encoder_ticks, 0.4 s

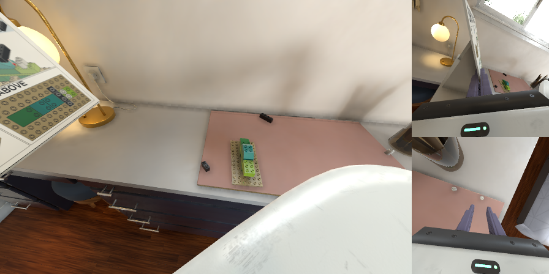R joints 79 141 -77 91 -88 93 -111, -1 -718 119, -6 -12 -99, -89 45 0, 37. L joints 105 121 -65 123 154 -64 -7, 317 329 385, 66 -72 -22, -56 -66 50, 3. Torso joints 269. Base. Camera 140 -41 440, 61 -36 -71, -50 -86 0
2943,3647,1175,3087,1045,3105,782,37,3244,3430,1308,3445,3796,1325,1965,3,269,0,0,2048

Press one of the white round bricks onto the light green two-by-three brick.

2963,3634,1089,3055,998,3031,808,37,3249,3434,1300,3448,3801,1332,1957,0,269,0,0,2048
